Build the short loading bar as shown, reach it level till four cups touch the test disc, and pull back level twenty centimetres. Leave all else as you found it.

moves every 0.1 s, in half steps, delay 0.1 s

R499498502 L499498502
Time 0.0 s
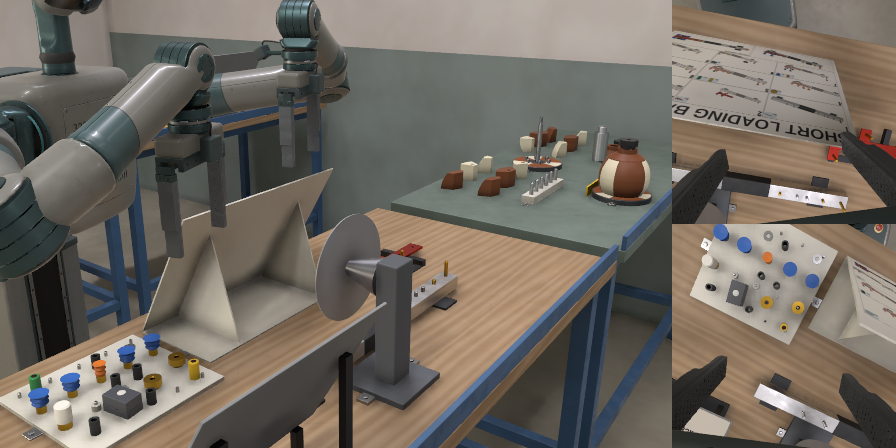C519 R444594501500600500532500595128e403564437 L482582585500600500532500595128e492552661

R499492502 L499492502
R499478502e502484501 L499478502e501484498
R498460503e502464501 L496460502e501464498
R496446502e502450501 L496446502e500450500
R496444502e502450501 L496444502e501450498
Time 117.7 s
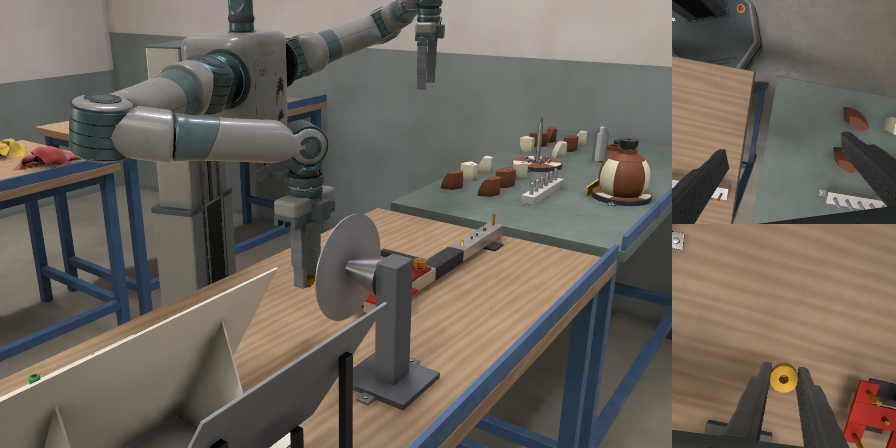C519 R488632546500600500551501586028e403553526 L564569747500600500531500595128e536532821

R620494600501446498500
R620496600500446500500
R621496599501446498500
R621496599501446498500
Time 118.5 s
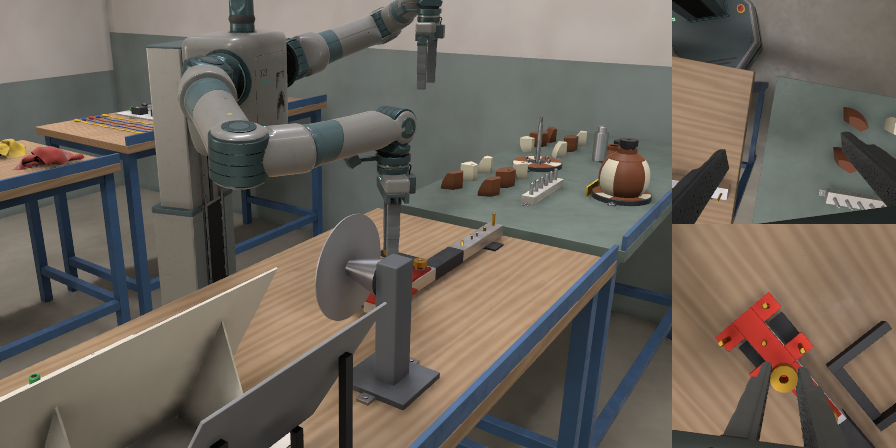C519 R530631580500600500489500599028e457565529 L564569747500600500531500595128e536532821

R552528544501476498500
R526530522501486498500e532512517
R507520508
hold
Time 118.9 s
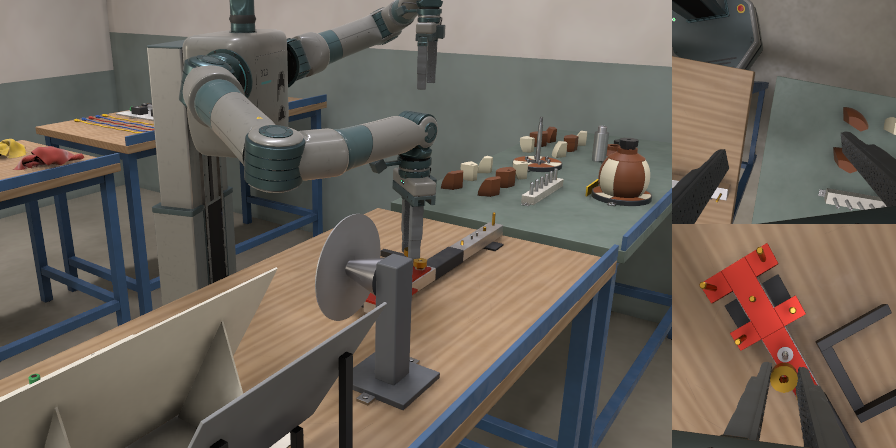C519 R539636587500600500474500597028e471569535 L564570747500600500532500595128e536532822

hold
hold
hold
hold
R497498498
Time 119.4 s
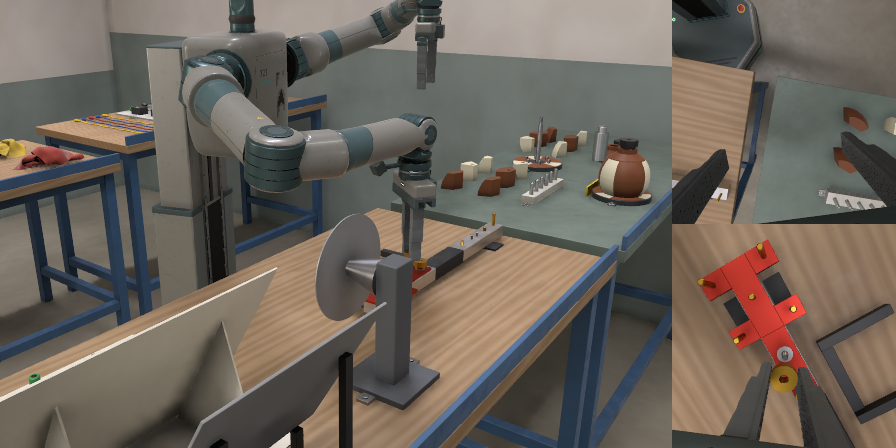C519 R539637587500600500474500597028e472569535 L564569747500600500531500595128e536532822

hold
hold
R496498499
hold
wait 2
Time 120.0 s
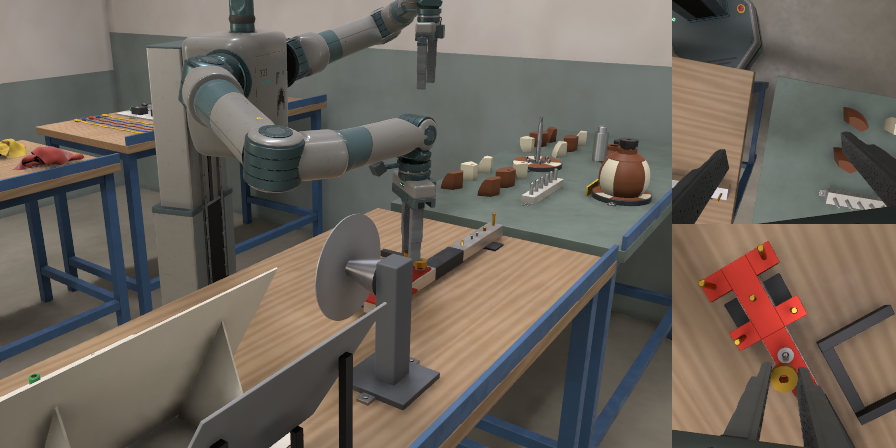C519 R539637587500600500474500597028e471569535 L564569747500600500531500595128e536532822

R491510498
R484520498
R482526497
R487524498
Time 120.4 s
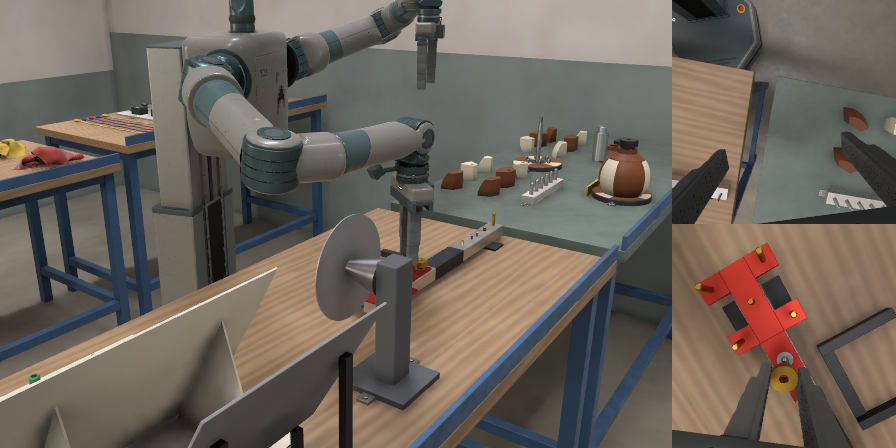C519 R537639587500600500474500597028e470570535 L564569747500600500531500595128e536532822

R491524498
R494524501
R497522500
R497518500498500499500
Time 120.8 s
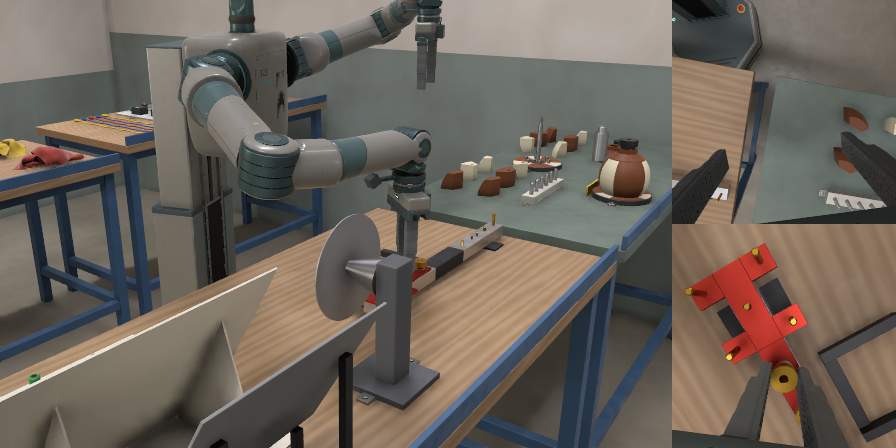C519 R536643587500600500474500597028e469572534 L564569747500600500531500595128e536532822

R497512500
hold
hold
R497502500500518500500
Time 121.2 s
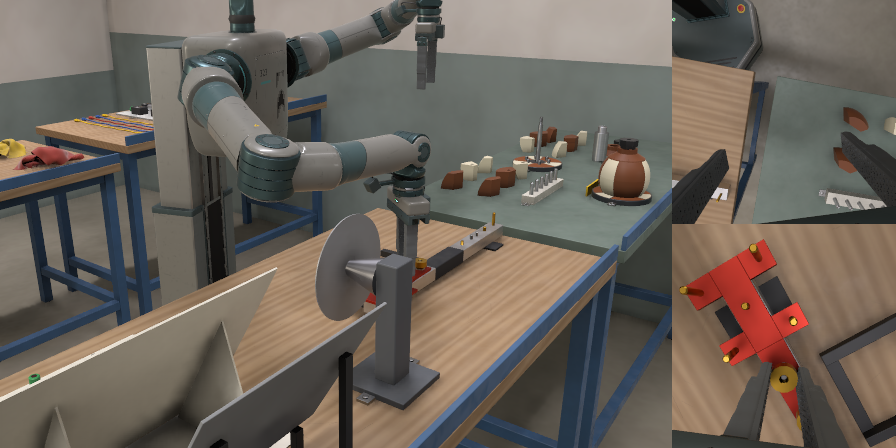C519 R536645587500600500474500597028e469573535 L564569747500600500531500595128e536532822

R497502500500540500500
R497502500500574500500
R497502500500602500500
R497502500500624500500
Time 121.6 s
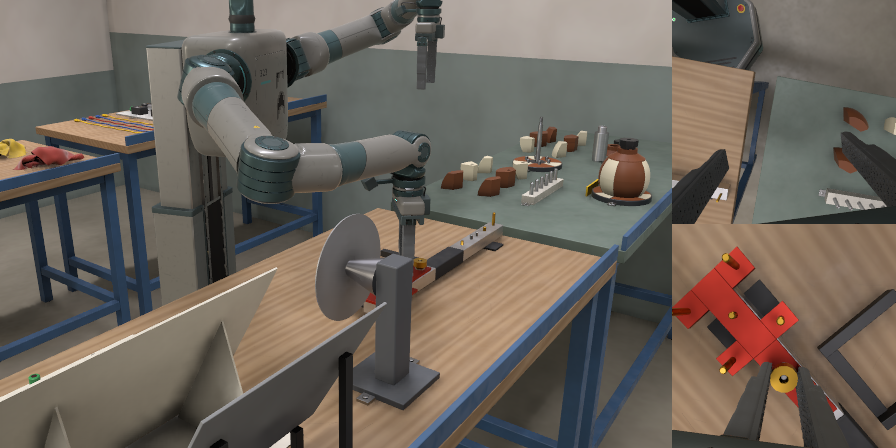C519 R536645587500600500501500600028e469574535 L564569747500600500531500595128e536532822

R497502500500634500500
R497502500500638500500
R497502500500638500500
R497502500500638500500e499516504
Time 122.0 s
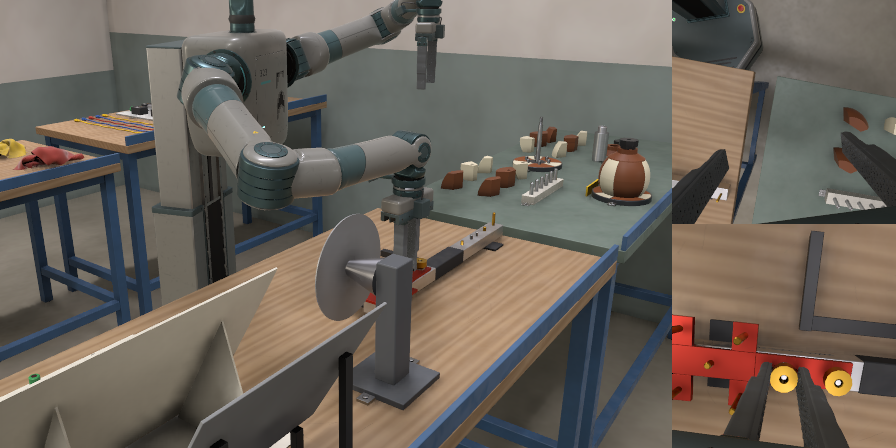C519 R536645587500600500571500570028e468576535 L564569747500600500531500595128e536532822

R497502500500638500500
R497502500500638500500
R497502500500640500500
R497502500498640499500
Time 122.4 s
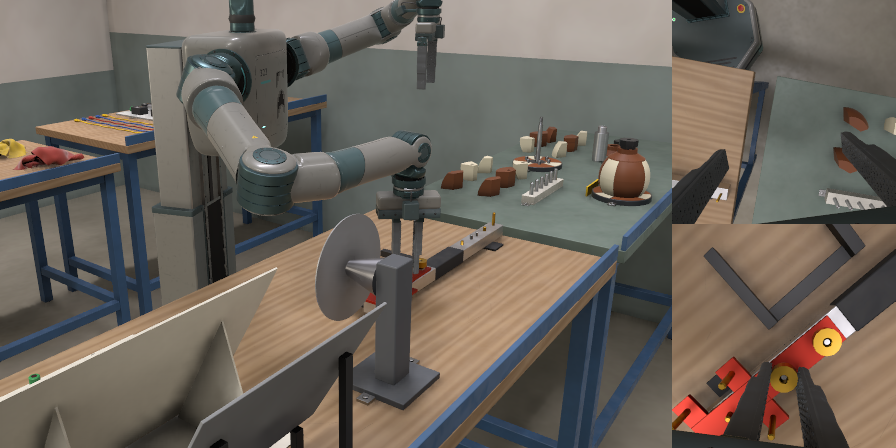C519 R536645587500600500600500496028e468579536 L564569747500600500531500595128e536532822

R497502500498638499500
R497502500500638500500
R497502500500638500500e501516506
R497502500500638500500
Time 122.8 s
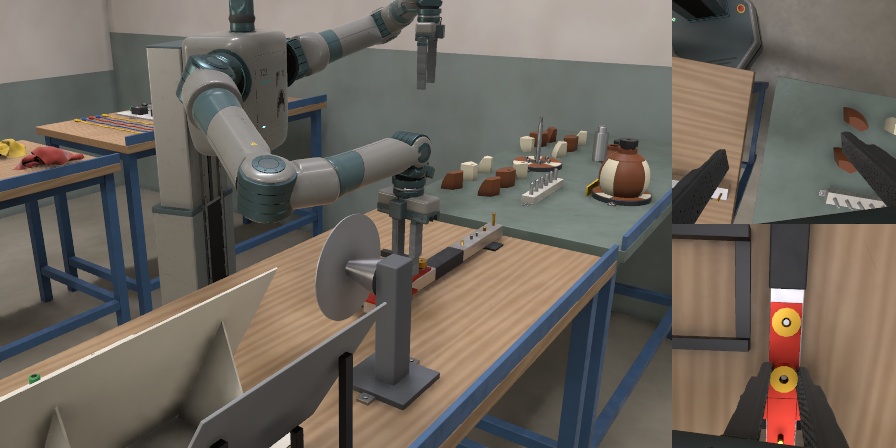C519 R536645587500600500565500424028e468583537 L564569747500600500531500595128e536532822

R497502500500638500500
R497502500500638500500
R497502500498640499500
R497502500498640499500
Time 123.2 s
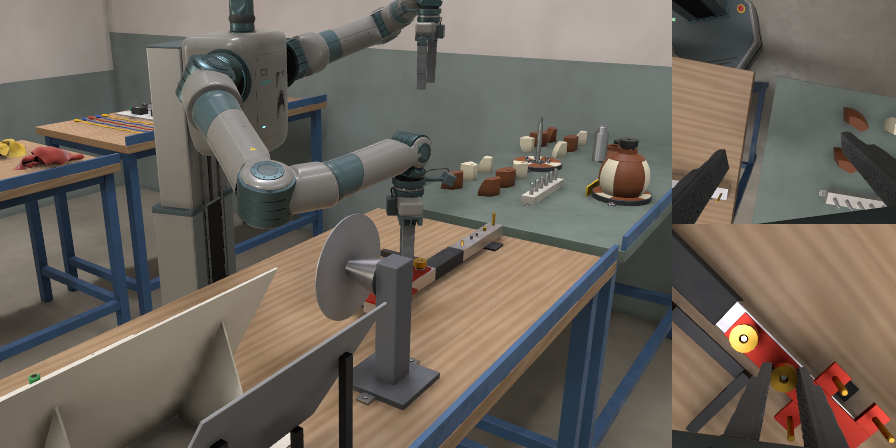C519 R536645587500600500489500401028e467585538 L564569747500600500531500595128e536532822

R497502500500638500500
R497502500500638500500
R497502500500638500500
R497502500500638500500
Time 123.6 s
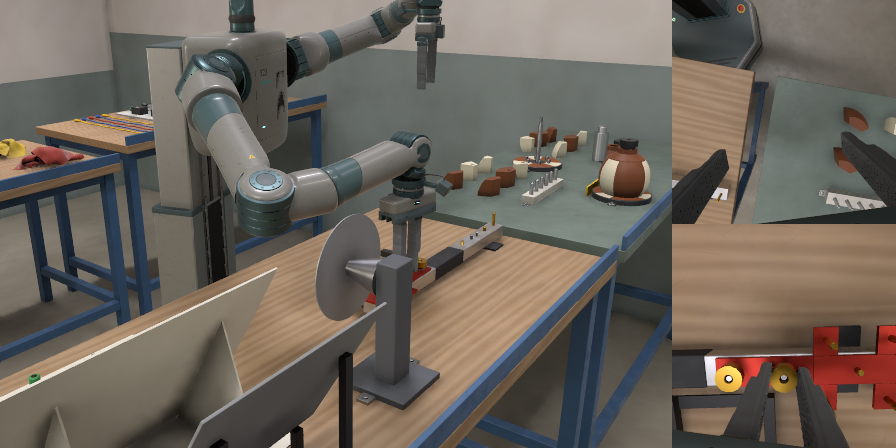C519 R536645587500600500420500440028e467590539 L564569747500600500531500595128e536532822

R497502500500636500500e501518508
R497502500500630500500e503502502
R497502500500616500500
R497502500500590500500e503500502
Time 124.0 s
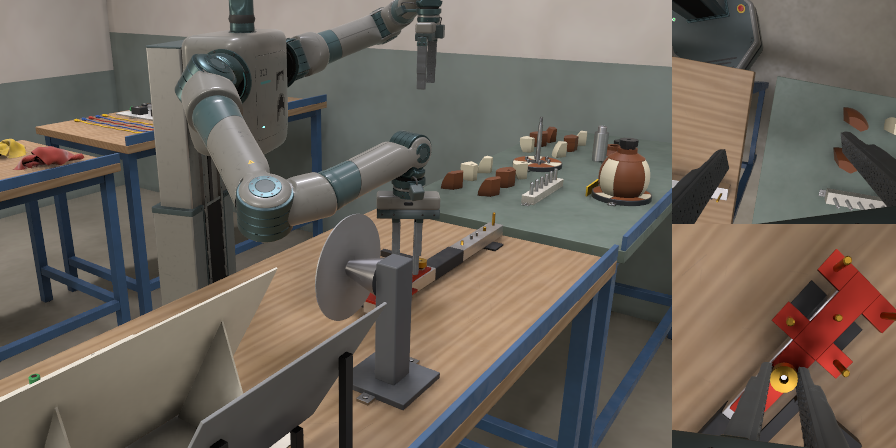C519 R536645587500600500401500515028e466593540 L564569747500600500531500595128e536532822

R497502500500562500500
R497502500500534500500
hold
hold
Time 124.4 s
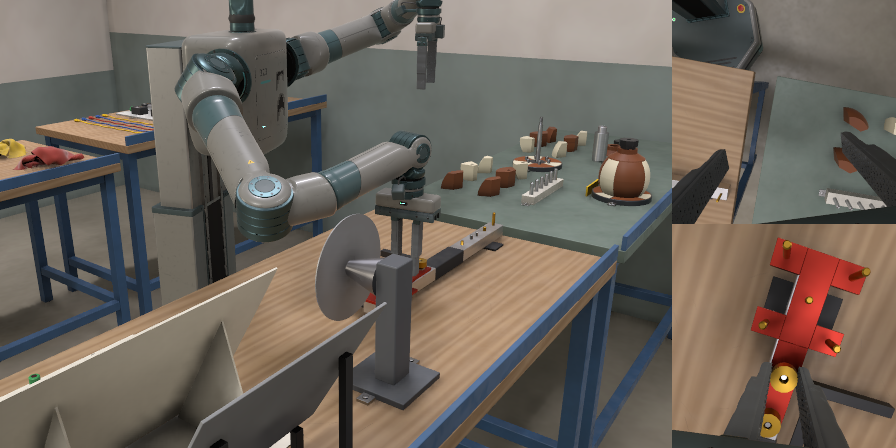C519 R536645587500600500412500548028e466593540 L564569747500600500531500595128e536532822

hold
R497502500500500500514
R497502500500500500509
hold
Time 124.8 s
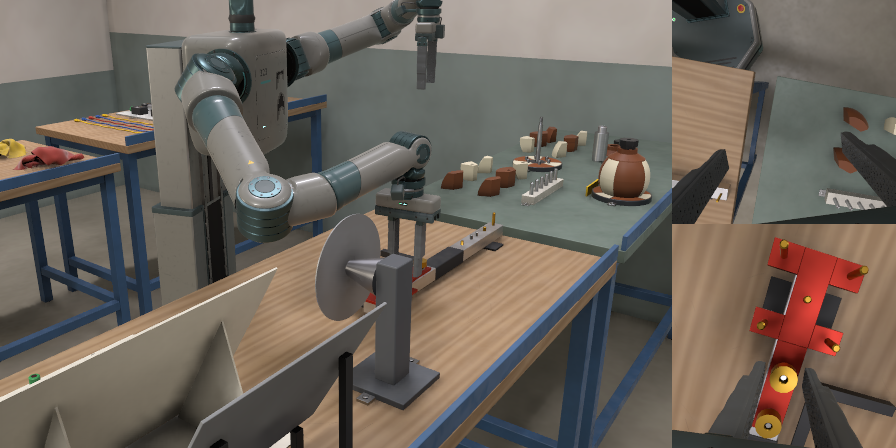C519 R536646587500600500413500549039e466593540 L564569747500600500531500595128e536532822

hold
R498498499500498500500
R498498499500484500500
R498498499500466500500
R497498500500432500500
